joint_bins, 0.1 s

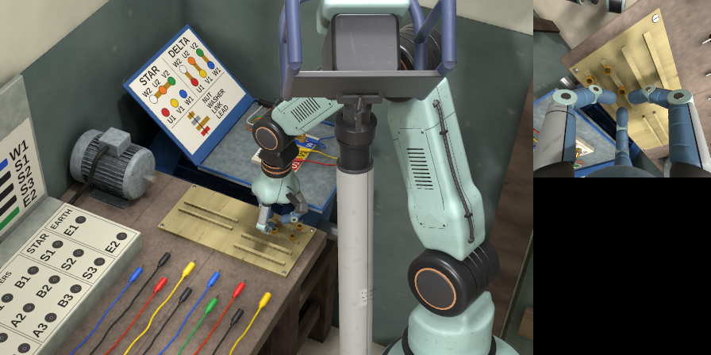R joints -27 10 122 -9 37 -38, 330 175 46, 1 0 -100, 32 95 0, 20, tips 0 -18 132, 16 9 132, -15 9 132. Torso joints 166. Base. Camera -847 685 1344, 68 -28 -67, -37 -93 2

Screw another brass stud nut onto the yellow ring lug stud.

128 129 128 128 127 130 36 128 128 128 128 128 128 128 128 128 128 128 128 128
